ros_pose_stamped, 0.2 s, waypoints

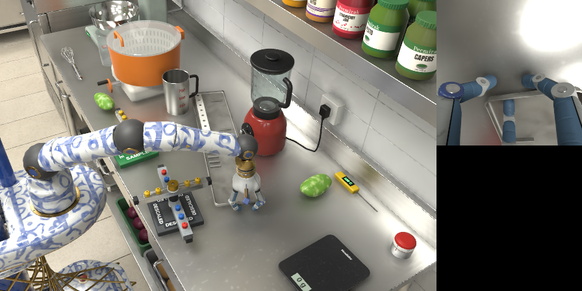R 603 -320 17, 8 -2 -100, -47 88 -5, 39, tips 0 -29 146, 25 14 147, -21 12 145. Base. Camera 27 -1113 1107, 38 65 -65, 87 -49 2
pose: {position: {x: 0.6028, y: -0.3196, z: 0.0172}, orientation: {x: -0.243, y: 0.969, z: -0.018, w: 0.035}}
gripper: {position: 0.0386}
thumb: {thumb_x: 0.0000, thumb_y: -0.0293, thumb_z: 0.1464}
index: {index_x: 0.0248, index_y: 0.0144, index_z: 0.1467}
middle: {middle_x: -0.0210, middle_y: 0.0116, middle_z: 0.1454}
base: {forward: 0.0000, left: 0.0000, turn_left: 0.000}

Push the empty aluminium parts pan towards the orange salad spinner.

pose: {position: {x: 0.6019, y: -0.3217, z: 0.0171}, orientation: {x: -0.243, y: 0.969, z: -0.020, w: 0.034}}
gripper: {position: 0.0375}
thumb: {thumb_x: 0.0000, thumb_y: -0.0291, thumb_z: 0.1464}
index: {index_x: 0.0248, index_y: 0.0142, index_z: 0.1468}
middle: {middle_x: -0.0200, middle_y: 0.0116, middle_z: 0.1454}
base: {forward: 0.0000, left: 0.0001, turn_left: 0.000}
